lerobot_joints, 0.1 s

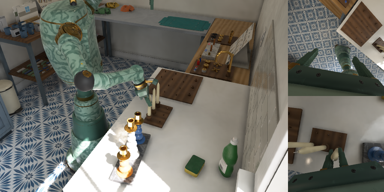R joints 52 66 -71 111 -150 76 31, 450 -342 133, 37 -1 -93, -3 -100 0, 16. L joints 133 42 -116 77 161 -124 74, 482 307 493, 1 0 -100, 0 -100 0, 110. Torso joints 511. Base. Camera 391 -1401 945, 2 81 -59, 100 -2 1
{"right_j1.pos": 52.4, "right_j2.pos": 66.2, "right_j3.pos": -71.5, "right_j4.pos": 111.2, "right_j5.pos": -149.7, "right_j6.pos": 76.3, "right_j7.pos": 30.5, "right_grip.pos": 14, "left_j1.pos": 133.1, "left_j2.pos": 41.8, "left_j3.pos": -115.8, "left_j4.pos": 77.1, "left_j5.pos": 161.3, "left_j6.pos": -123.9, "left_j7.pos": 74.3, "left_grip.pos": 100, "t1.pos": 511.1, "forward.pos": 0.0, "left.pos": 0.0, "turn_left.pos": 0.0}

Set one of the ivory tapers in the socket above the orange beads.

{"right_j1.pos": 52.8, "right_j2.pos": 66.5, "right_j3.pos": -71.3, "right_j4.pos": 111.8, "right_j5.pos": -149.4, "right_j6.pos": 76.9, "right_j7.pos": 30.3, "right_grip.pos": 11, "left_j1.pos": 133.1, "left_j2.pos": 41.8, "left_j3.pos": -115.8, "left_j4.pos": 77.0, "left_j5.pos": 161.3, "left_j6.pos": -124.0, "left_j7.pos": 74.3, "left_grip.pos": 100, "t1.pos": 511.1, "forward.pos": -0.1, "left.pos": -0.1, "turn_left.pos": 0.0}
